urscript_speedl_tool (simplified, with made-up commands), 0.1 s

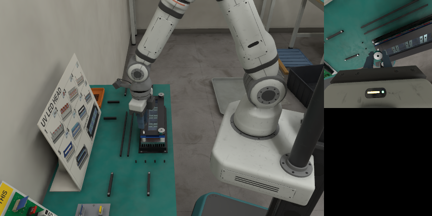R -74 666 775, 0 100 0, 29 0 96, 24. Base. Camera 1600, 0 61 79, 100 1 0

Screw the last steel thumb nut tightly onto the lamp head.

speedl(in_tool([0.007, 0.012, 0.103, 0.00, 0.00, 0.00]), a=5)
rq_move(255)
set_base([0.000, 0.000, 0.00])
